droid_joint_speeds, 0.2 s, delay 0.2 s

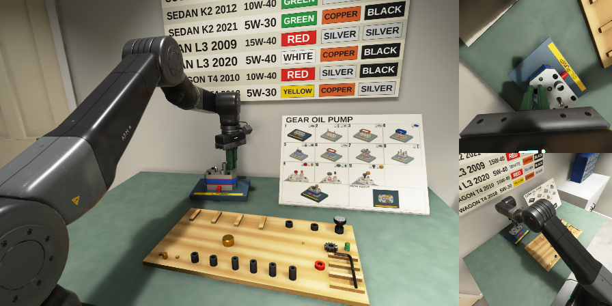R joints 1 70 32 0 78 119, 788 -82 95, 0 1 -100, -86 51 0, 8. Torso joints 529. Base. Camera -94 -308 410, 93 25 -28, 24 -97 -5

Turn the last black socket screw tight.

[0.00, 0.00, 0.00, 0.00, 0.00, 0.00, 0.79, 0.000, 0.000, 0.000, 0.00]
